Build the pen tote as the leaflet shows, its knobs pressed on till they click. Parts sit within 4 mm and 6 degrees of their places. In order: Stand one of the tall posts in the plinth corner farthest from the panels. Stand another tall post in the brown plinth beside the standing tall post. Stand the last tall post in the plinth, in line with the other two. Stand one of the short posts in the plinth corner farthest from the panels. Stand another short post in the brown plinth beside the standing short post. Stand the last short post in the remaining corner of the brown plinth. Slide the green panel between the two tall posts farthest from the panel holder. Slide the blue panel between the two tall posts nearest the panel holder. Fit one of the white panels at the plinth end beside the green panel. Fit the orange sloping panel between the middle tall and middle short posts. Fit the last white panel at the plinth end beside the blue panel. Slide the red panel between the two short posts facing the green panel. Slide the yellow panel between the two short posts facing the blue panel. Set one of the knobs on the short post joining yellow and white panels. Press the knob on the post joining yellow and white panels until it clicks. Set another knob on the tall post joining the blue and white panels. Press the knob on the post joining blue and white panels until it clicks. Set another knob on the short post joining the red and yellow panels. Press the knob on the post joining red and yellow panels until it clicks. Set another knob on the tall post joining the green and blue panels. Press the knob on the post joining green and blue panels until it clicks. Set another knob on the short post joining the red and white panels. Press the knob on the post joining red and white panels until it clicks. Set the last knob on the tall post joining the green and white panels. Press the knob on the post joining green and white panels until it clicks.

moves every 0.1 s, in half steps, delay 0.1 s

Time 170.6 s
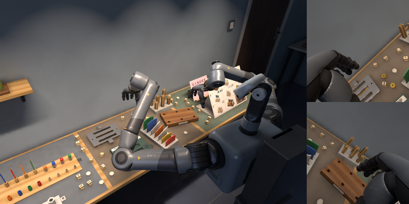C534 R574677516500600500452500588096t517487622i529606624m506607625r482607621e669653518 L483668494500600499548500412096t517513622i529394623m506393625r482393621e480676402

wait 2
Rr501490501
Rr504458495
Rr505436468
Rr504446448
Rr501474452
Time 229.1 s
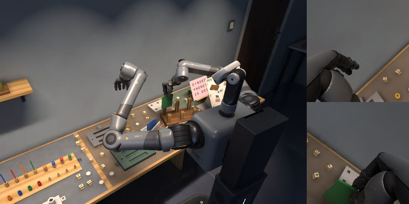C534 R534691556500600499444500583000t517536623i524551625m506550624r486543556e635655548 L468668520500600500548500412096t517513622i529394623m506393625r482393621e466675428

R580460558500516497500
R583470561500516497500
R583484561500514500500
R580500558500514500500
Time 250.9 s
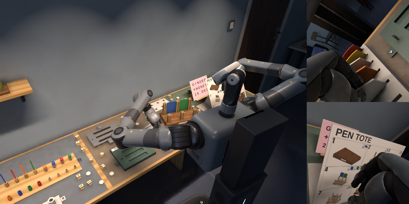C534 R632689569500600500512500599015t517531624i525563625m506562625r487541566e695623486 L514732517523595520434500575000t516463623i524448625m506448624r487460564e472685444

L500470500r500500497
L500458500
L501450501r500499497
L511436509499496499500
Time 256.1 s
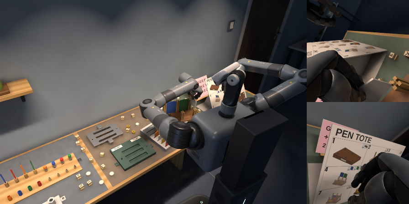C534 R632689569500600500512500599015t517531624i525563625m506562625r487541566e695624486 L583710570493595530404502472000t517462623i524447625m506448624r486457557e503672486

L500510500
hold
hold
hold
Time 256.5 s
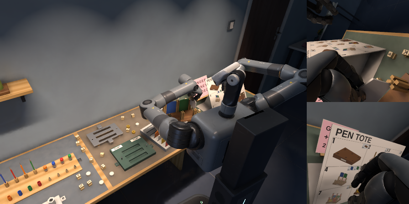C534 R632689569500600500512500599015t517531624i525563625m506562625r487541566e695624486 L582712570493595530404502472000t517462623i524447625m506448624r486457557e503673485

L500512500
L500528500
L500546500
L500552500
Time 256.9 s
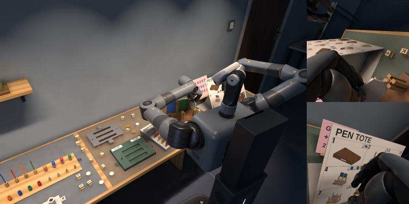C534 R632689569500600500512500599015t517531624i525563625m506562625r487541566e695624486 L582716570493595530404502472000t517462623i524447625m506448624r486457557e503674485

L500548500
L500532500
L499520499
L500512500
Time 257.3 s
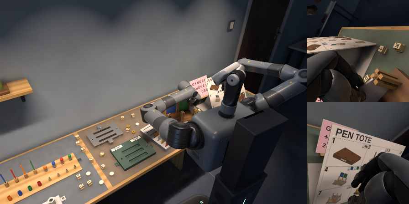C534 R632689569500600500512500599015t517531624i525563625m506562625r487541566e695624486 L582725570493595529404502472000t517462623i524447625m506448624r486457557e504679484

L500506500
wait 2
Lt502488496i499507497m500505498
L500498500t501500500i500501500m500501500
Lt500501500i500499500m500499500
L500496500t500501500i500498500m500498500
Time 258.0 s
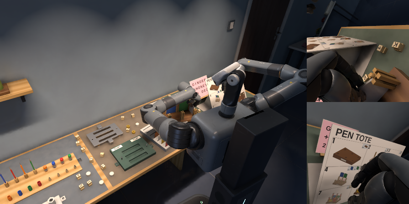C534 R632689569500600500512500599015t517531624i525563625m506562625r487541566e695624486 L582726570493595530404502472000t517463623i524447625m506448624r486457557e504679484

L500494500t500501500i500498500m500497500
L500488500t500502500i500497500m500497500
L500484500t500509500i501490500m500490500r500501504
L500480497t500511500i501488500m500488500r500501505
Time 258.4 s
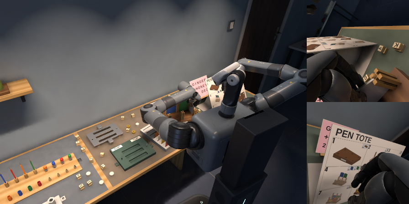C534 R632689569500600500512500599015t517531624i525563625m506562625r487541566e695624486 L582724571493595530404502472004t517466623i524445625m506445625r486457557e504679484

L497466497t500508500r500501505
L492452491500502500500t500502500r500501505
L468460470500512500500m500498500r500501505
L444476449500522500500t500499500r500501504
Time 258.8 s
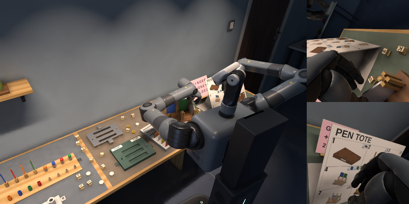C534 R632689569500600500512500599015t517531624i525563625m506562625r487541566e695624486 L582717570493595530404502472025t517475623i525433625m506434625r487458562e503676484

L431492439500528500500e434496453
L428502436499532501500
L434506439499534501500r500500501
L435506440499536501500
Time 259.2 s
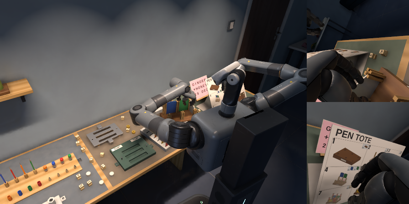C534 R632689569500600500512500599015t517531624i525563625m506562625r487541566e695623486 L569714558499595531400502491025t517474623i525433625m506433624r487459566e490675475

L435504440499538501500
L432506440499540501500
L432506440497540500500
L434506442497540500500
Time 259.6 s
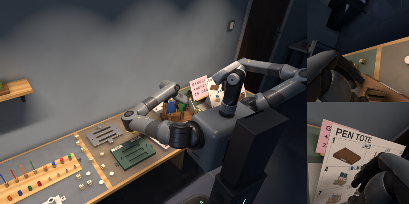C534 R632689569500600500512500599015t517531624i525563625m506562625r487541566e695623486 L555715545506595531402501518025t517474623i525433625m506433624r487459567e481677465

L434506442499540501500
L434506442499538501500e475490463
L435506440499538501500
L434506442499538501500
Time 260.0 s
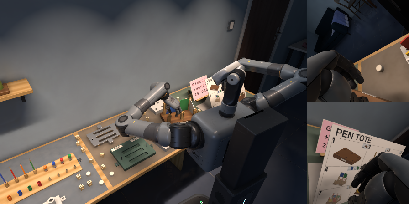C534 R632689569500600500512500599015t517531624i525563625m506562625r487541566e695623486 L542716533515595528411501545025t517474623i525433625m506433624r487459567e475677456

L435506443499538501500
L434508442499538501500
L434516442499532501500
L437526442497524500500
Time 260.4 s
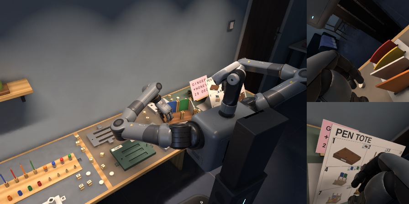C534 R632689569500600500512500599015t517531624i525563625m506562625r487541566e695623486 L528717520521595523427500568025t517474623i525433625m506433624r487459567e471676447

L459532462
L482536484499504501500e496504484
L496524496
L500508500
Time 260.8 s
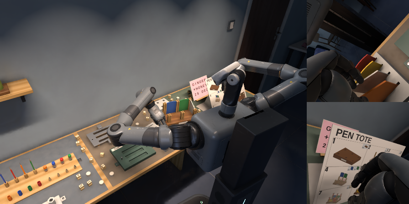C534 R632689569500600500512500599015t517531624i525563625m506562625r487541566e695623486 L519724511524595520435500576025t517474623i525433625m506433624r487459567e468676440

hold
hold
L500508500t500498500i500504500m500503500
L501516499t500496500i499506500m500505500
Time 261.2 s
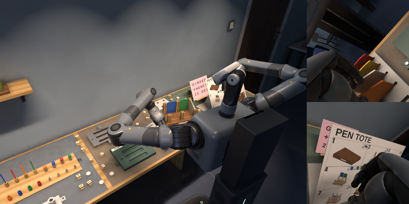C534 R632689569500600500512500599015t517531624i525563625m506562625r487541566e695623486 L519725511523595520435500576025t517474623i525433625m506433624r487459567e468676440

L503526497t500496500
L503530497501500499500t500496500i499506500m500505500
L501528499t500496500i499506500m500505500
L501524499i499506499m500504500
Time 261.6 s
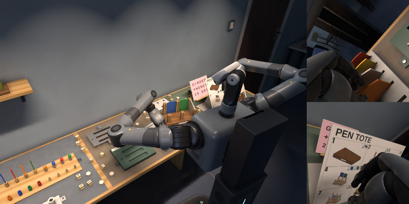C534 R632689569500600500512500599015t517531624i525563625m506562625r487541566e695623486 L520729511524595520435500576015t517470623i525439625m506438624r487459567e469679440

Lt500496500i499507499m500504500
L503506500t500496500i499506500m500503501
Lt500496500m500503501
Lt500496500i500501500m500504501
